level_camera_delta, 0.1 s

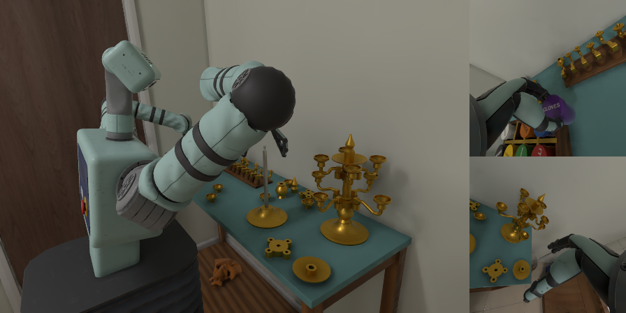R 58 245 707, 1 100 0, 100 -1 -6, 81, tips 13 -10 103, 18 89 104, 3 90 105. L -194 457 1365, 0 100 1, -53 1 -85, 42, tips 13 -12 105, 17 -67 105, 3 -66 105. Base. Camera 580, -2 33 94, 100 6 0

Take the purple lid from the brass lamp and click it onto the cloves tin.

R500500500t500500500 L476475535499496499485t501478495i499515497m500509498 B500500500
